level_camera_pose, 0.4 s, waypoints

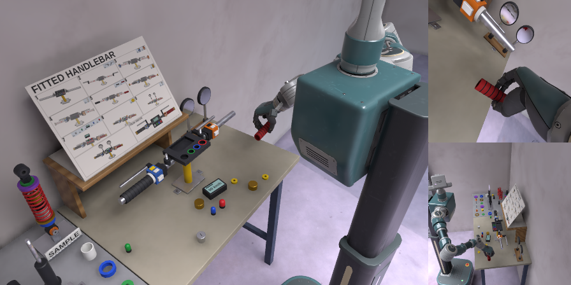R 169 814 1106, 7 99 9, -79 1 61, 23, tips 15 27 124, 23 66 125, 6 66 125, -10 42 56, -22 42 51. Base. Camera 924, -2 62 78, 100 3 0
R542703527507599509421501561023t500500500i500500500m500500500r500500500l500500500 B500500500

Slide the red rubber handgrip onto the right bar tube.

R523688553516597521421500561008t501510497i499495499m500495498l501499501
